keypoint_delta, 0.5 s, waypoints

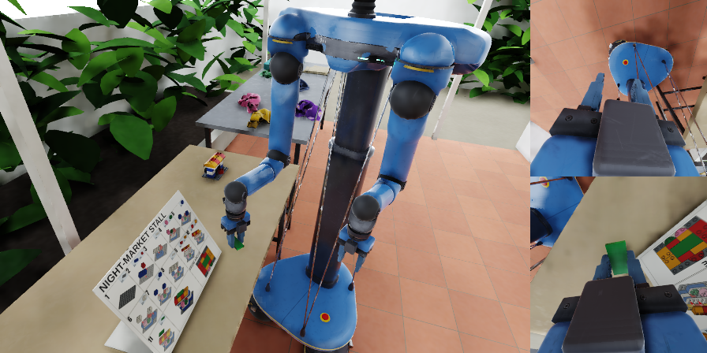R -68 824 808, 0 100 -1, -77 -1 -63, 31. L 309 752 664, 0 100 0, -76 0 65, 50. Base. Camera 898, 3 55 83, 100 -5 0

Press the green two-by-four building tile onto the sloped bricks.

R410475671477499477518500527 L500500500 B500500500
